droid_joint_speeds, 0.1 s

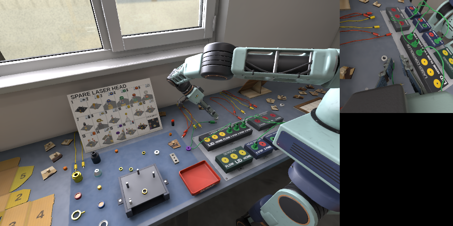R joints -55 86 -56 69 32 85 98, 467 101 65, -38 -59 -71, -92 18 34, 26. Torso joints 450. Base. Camera -118 592 587, 76 -32 -57, -41 -91 -4

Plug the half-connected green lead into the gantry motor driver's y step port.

[-0.32, 0.27, -0.30, 0.12, 0.27, -0.20, 1.01, 0.81, 0.020, 0.000, 0.000, 0.00]
